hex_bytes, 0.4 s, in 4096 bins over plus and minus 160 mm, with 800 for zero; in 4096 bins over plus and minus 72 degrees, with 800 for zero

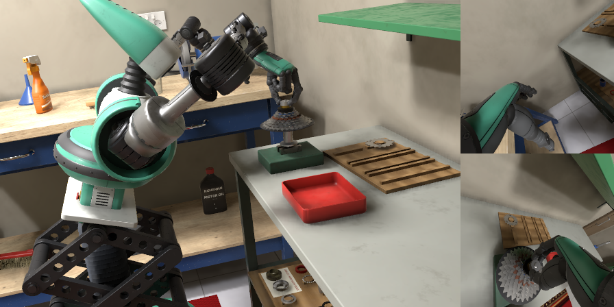R 107 319 1319, 0 100 0, 89 0 -46, 18, tips 15 31 123, 23 63 125, 6 65 125, -10 40 65, -21 39 59. L -40 331 1696, 0 100 -1, -97 0 -23, 96, tips 15 12 123, 21 -106 124, 4 -106 125, -13 -107 122, -28 -104 102. Base. Camera 1315, -4 32 95, 99 12 0

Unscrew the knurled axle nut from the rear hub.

7FA8028067FD7FF614FD17FC8118027FA7D57F47FF7E17F18018007DE8067FF7E1800800800800800800000800800800800800800800800800800800800800800800800800800
